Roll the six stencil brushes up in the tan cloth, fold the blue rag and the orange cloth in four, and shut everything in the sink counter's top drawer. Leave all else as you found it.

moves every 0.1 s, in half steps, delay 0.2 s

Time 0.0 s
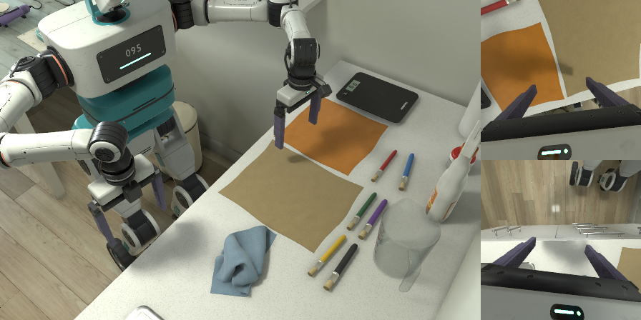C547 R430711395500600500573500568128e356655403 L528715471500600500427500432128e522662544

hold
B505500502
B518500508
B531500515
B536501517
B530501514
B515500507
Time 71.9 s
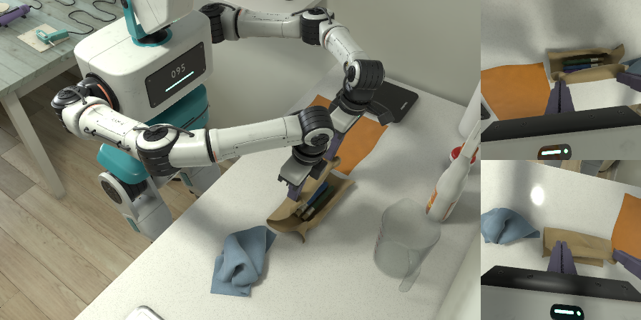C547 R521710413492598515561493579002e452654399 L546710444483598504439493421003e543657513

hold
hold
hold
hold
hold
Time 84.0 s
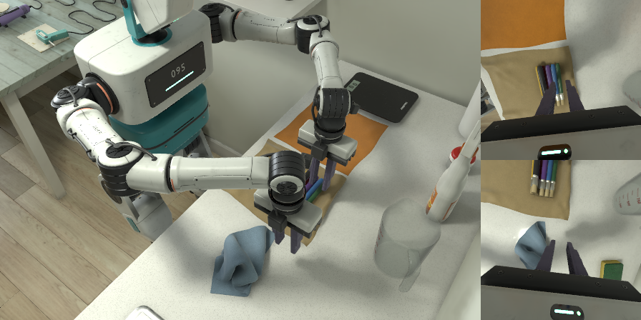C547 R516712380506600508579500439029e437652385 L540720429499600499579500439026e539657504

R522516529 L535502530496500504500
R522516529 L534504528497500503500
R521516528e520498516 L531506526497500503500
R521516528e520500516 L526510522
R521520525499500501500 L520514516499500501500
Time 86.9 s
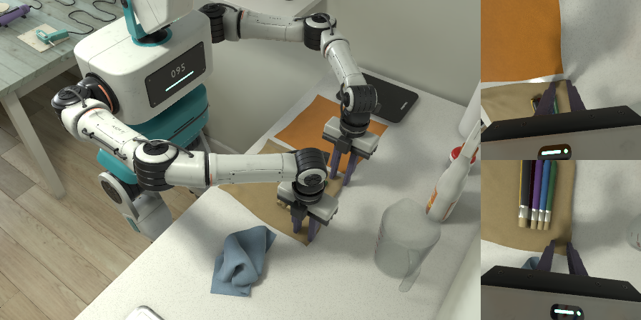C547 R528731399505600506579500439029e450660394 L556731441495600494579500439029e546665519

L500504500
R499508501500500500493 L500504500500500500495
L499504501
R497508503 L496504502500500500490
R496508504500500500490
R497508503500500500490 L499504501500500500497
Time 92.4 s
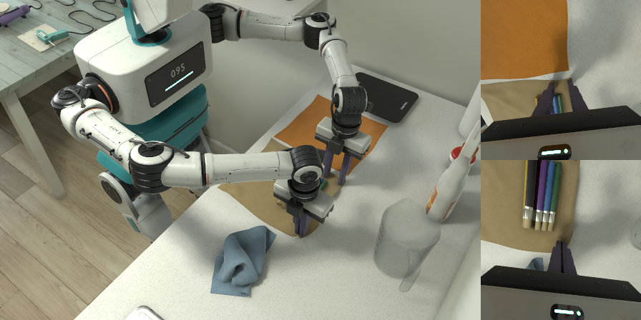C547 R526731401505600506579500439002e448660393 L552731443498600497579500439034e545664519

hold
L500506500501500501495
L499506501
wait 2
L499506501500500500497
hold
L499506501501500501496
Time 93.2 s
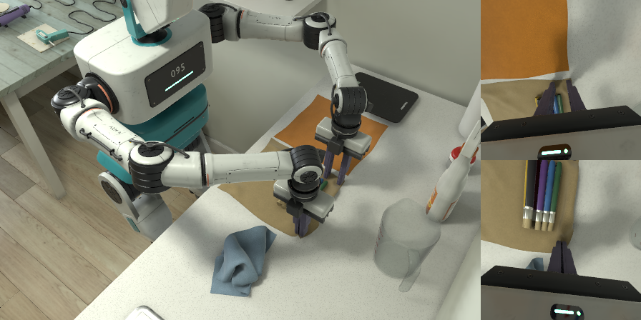C547 R526731401505600506579500439002e448660393 L552731443498600497579500439029e545664519

L497508503
L497508503501500501496
L497506503
L497506503501502501496
L497508503
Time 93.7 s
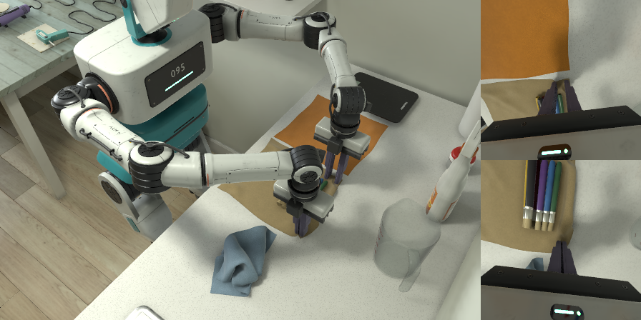C547 R526731401505600506579500439002e448660393 L552731443498600497580500439019e546664519

L497508503501500501496
hold
hold
hold
L497508503501500501494
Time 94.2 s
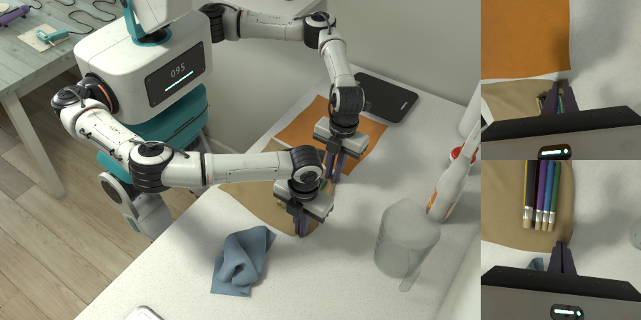C547 R526731401505600506579500439002e448660393 L551731443498600497579500439013e546664520

L496508504501500501494
L499508504
L499508504
hold
hold
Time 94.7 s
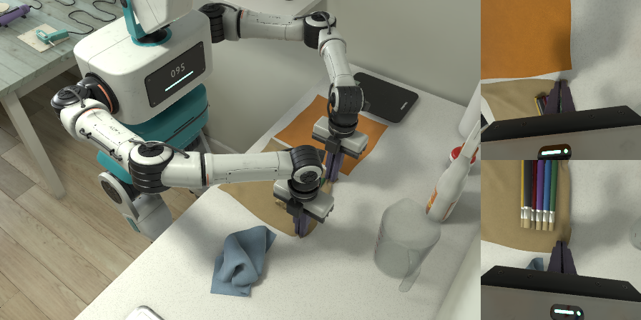C547 R526731401505600506579500439002e448660393 L550731443498600497579500439005e546664520

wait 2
R497504500500500500500 L500506503499500501500
R496498502499500499500 L500502503497500500500
R494488503500500497500 L499498504497500500500
R493478504498500496500 L499494504496500499495
R493476504 L499492501494500500500
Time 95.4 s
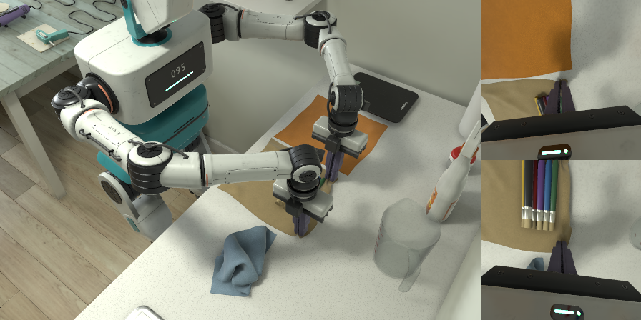C547 R526731401506600506579499439002e447659392 L550731444498600496579499439004e546664521

R493476504497500497500 L499490501494500500500
R492478509498500496500 L497490503494500497500
R488478510497502494500 L496488504494500497500
R482478513497502494500 L493486504496498496500
R479480516497500494500 L492486506494498495500
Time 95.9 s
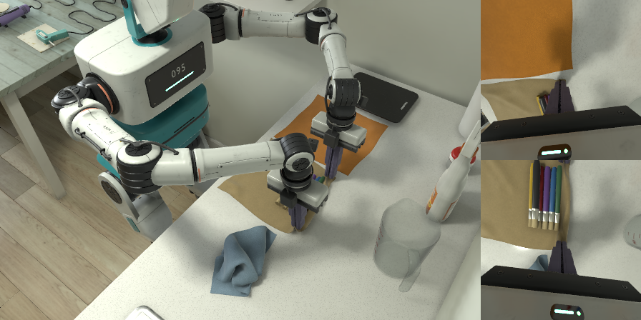C547 R524725403509599504579495439002e443655389 L550729444499600491579495439002e547664526

R479482516496500496500 L492486506494500495500
R479482516496500496500 L490484507496500496500
R477486516495500493500 L489486509497498494500
R474490519495502493500 L486490512495500493500
R472494521494502495500 L483492512495500493500
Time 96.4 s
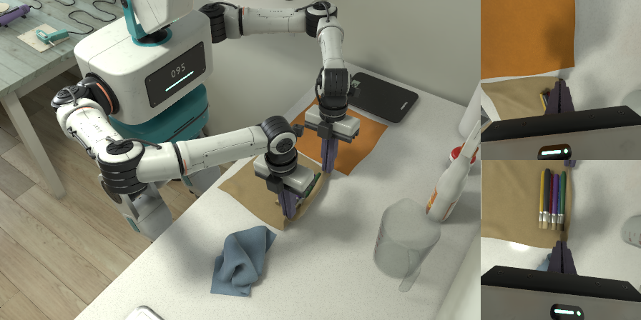C547 R518719407515599500578488439002e436650385 L548725446504599486579488440002e548662531

R471496522494500495500 L482492513495498493500
R471500522495500493500 L481492515495500493500
R471500522497500494500 L481492515494500495500
R472500521497500494500 L479494516494498495500
R472502521497502494500 L479496516497498494500
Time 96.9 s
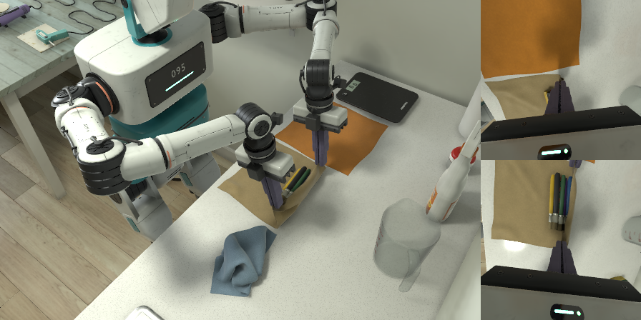C547 R511718413522597494576479439002e429647382 L543722450511598481579480441002e548661536

R474504519496502496500 L479498516498500496500
R475504518496500496500e492488500 L481500515498500496500
R478504518497500497500e490488499 L479500516496500496500
R477506516497500497500 L478500518496500496500
R477506516497500497500 L479500516497500497500
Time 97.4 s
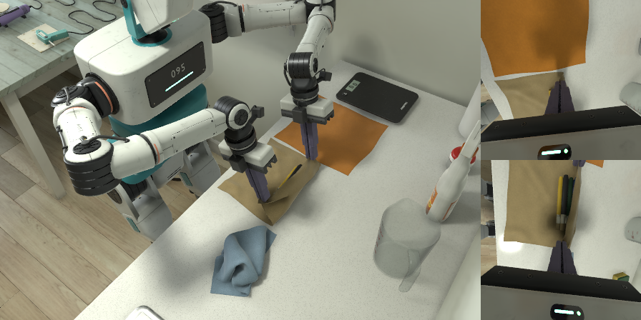C547 R503718418527596490575473439002e425645381 L537721454516596478578474443002e548660541

R477504519498500496500 L479500516498500496500
R477504519497500494500 L479500516498500496500
R478506518496500496500 L479500516497498497500
R482504513 L483500512497498497500
R486502509499502499500 L488500508
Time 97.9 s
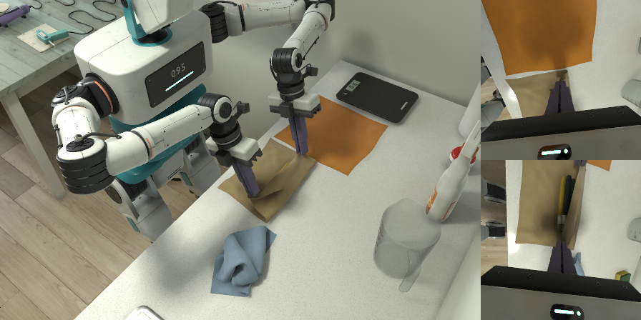C547 R497719423531594488573468440002e423644380 L531721459520595475577469444002e548660545

R493502505 L493500505
R499502501500500500500
L500500500499500499500
hold
hold
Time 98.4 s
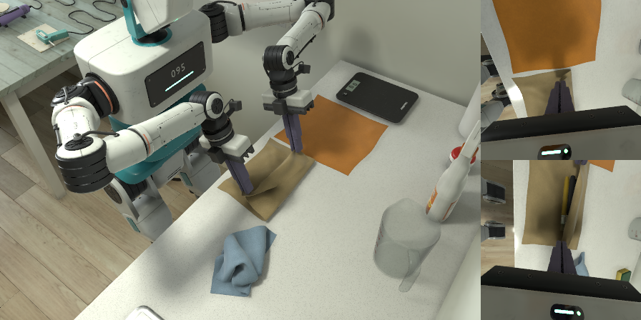C547 R494720425532594486573466440002e423643380 L529721461521594473577467445002e548660546

hold
hold
hold
hold
hold
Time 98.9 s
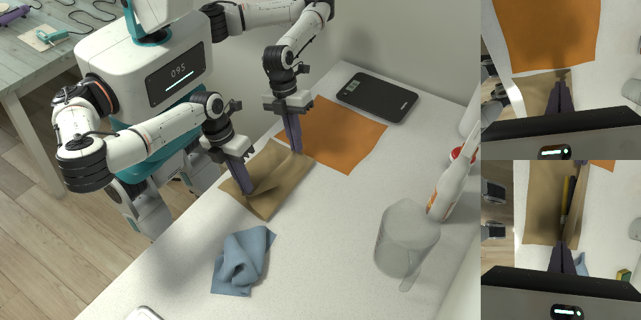C547 R494720426532594486573466440002e423643380 L529721461522594473577466445002e548660546

hold
hold
hold
hold
R497500503 L497500503
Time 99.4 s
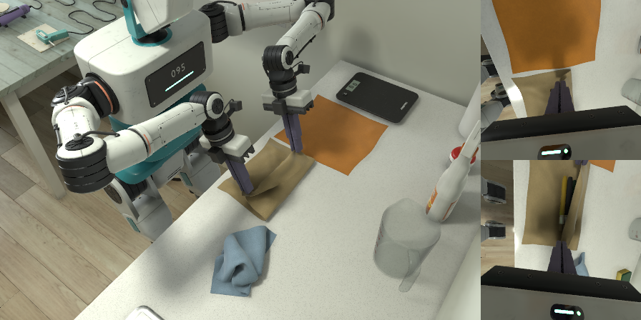C547 R494720426532594486573466440002e423643380 L529721461522594473577466445002e548660546

R494500503 L493500505
R492500506 L492500506
R490502507 L490500507
R489502509 L489502509501500501500
R489502509501500501500 L489502509
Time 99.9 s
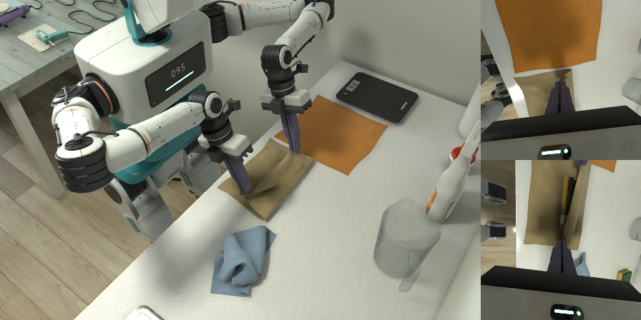C547 R493720426532594486573466440002e422643380 L527721461522594473577466445002e548660546

R489502509 L489502509
R490502507 L490502507e499494501
R492502506 L492502506e499492501
R493500505 L493500505501502501500
hold
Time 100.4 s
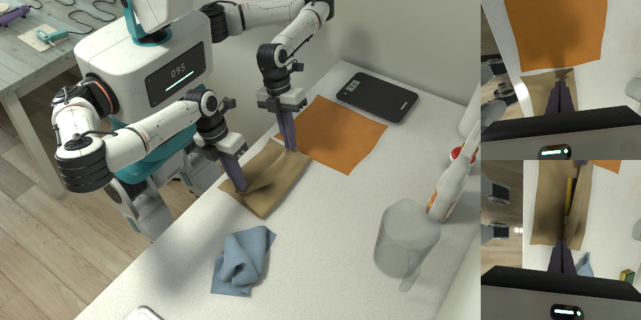C547 R490721429532594486573467440002e422643380 L524721464521594473577467445002e548659547

L500500500500500500500
hold
hold
R507494495500500503500 L504494496
R515486490502498504500 L508490494503500503500
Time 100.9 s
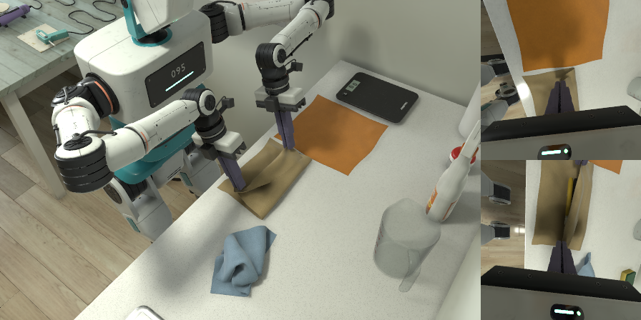C547 R489721429532594487573467440002e422643380 L524722464521594474577468444002e548659547

R521478484504498504500 L512486490504500504500
R526472478504500504500 L516482485503500506500
R529468478503500506500e502490504 L518480487503500506500
R532470478505500507500e505488507 L519480488503502506500
R534476475505500507500 L521482484505502507500
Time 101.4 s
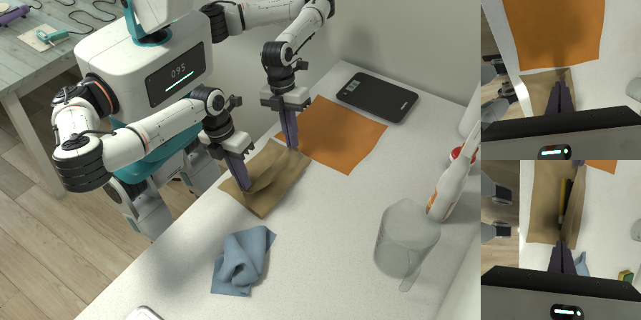C547 R493716426528595489574471440002e422642380 L526718462518595476577471444002e548658546

R537482472505498507500 L525486479507500507500
R540490469506498508500 L529492478507500507500
R543496466506500508500 L530496476506500508500
R545498466506500508500 L533496476506502508500
R545500466507500507500 L533496476506502508500
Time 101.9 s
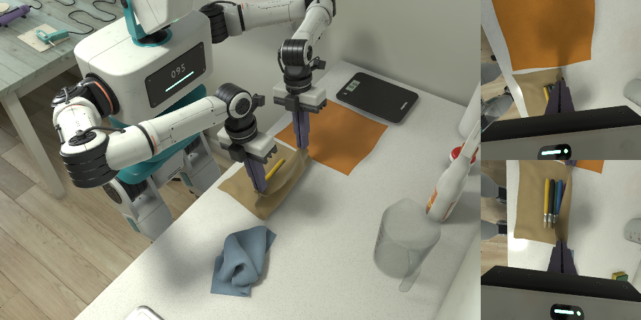C547 R503710418521598495577480439002e425642382 L533714457511598481579480441002e548657541

R541504467507498507500 L530502476506500508500
R537510472504498507500 L526508478506500508500
R532518478505500507500 L525512482505500507500
R528526479505500507500 L522516485506500505500
R525526479505500507500 L521520484506500505500
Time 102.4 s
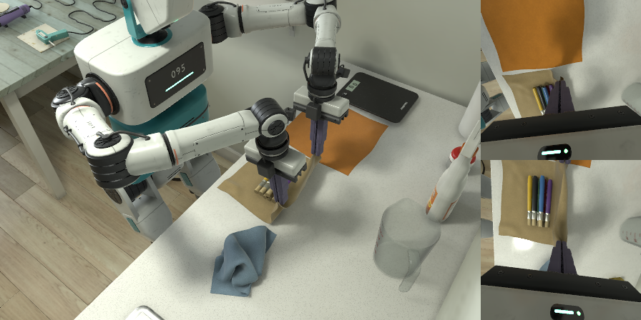C547 R515711409513599502579491439002e435647386 L541714451502599488579491440002e547658533

R523526481504500507500 L519520482504502507500
R519520485 L517514488503502506500
R514514491501500501500 L511510494503500503500
R507506495501500501500 L506506497
hold
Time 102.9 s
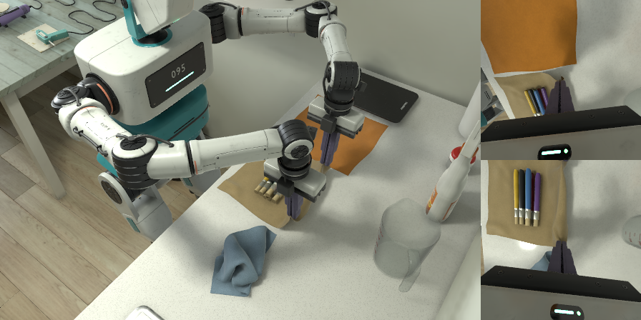C547 R522718404506600506579499439002e443652390 L547719446495600492579499439002e547660526

hold
R500500500 L500498500
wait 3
L500498500
hold
hold
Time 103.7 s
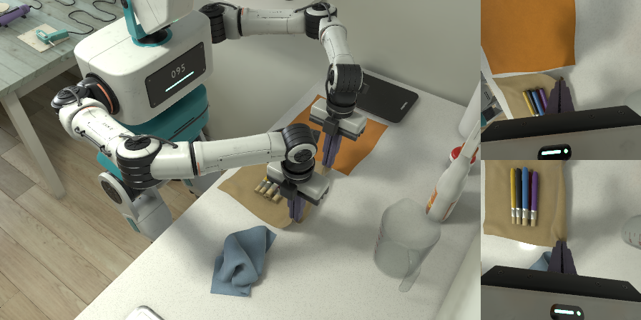C547 R522719404506600507579500439002e444653391 L547720446495600493579500439002e547660525

hold
R506504497497500497500 L503504497497500497500
R510510493495500493500 L507508495494500495500
R514516488493500490500 L510514493493498490500
R516518485490502488500 L511516491491498486500
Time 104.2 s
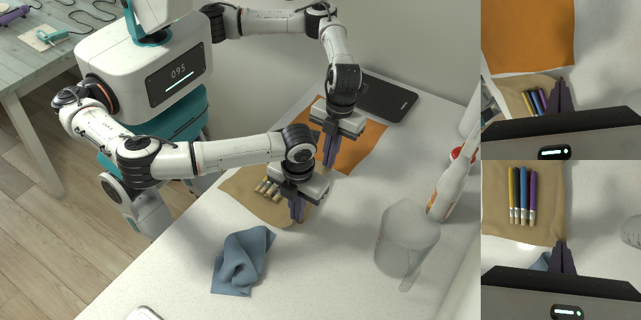C547 R523719403507600505579498439002e444653391 L548720446497600492579498439002e547660526

R512518490490502485500 L508516494490498485500
R507516495490502485500 L504514498488498486500
R499514501490502485500 L497514503488500486500e504500528
R493514505488502486500 L493514505490498488500e502496527
R492514506488502486500e477488487 L490512505490498488500e502502524
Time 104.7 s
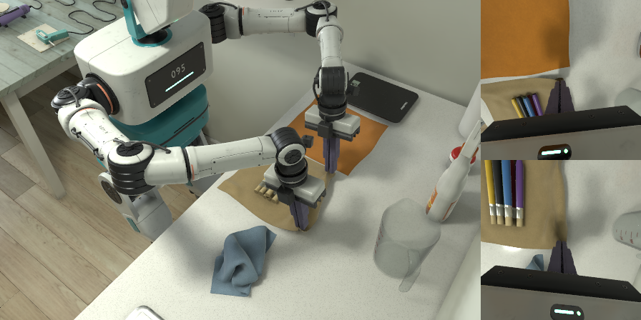C547 R526724401520598496577482439002e440654387 L550724444510598482579482441002e548662530

R490514507490500485500e478488488 L490512507490498485500
R490512507490500485500 L492512509490498485500
R490512507490502488500 L490512507490500488500
R495510506493502490500 L492510506493500490500
R496508504495500493500 L493508505494500492500
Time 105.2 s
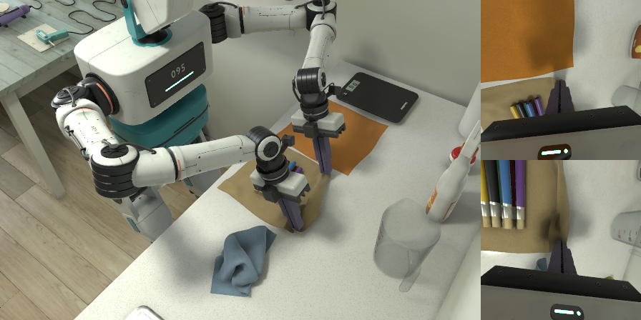C547 R524728403533593485572464441002e434651383 L547728446523593473576465445002e548663537

hold
R499506499500500500500
R499504499
hold
R500504500500500500524 L500500500500500500524
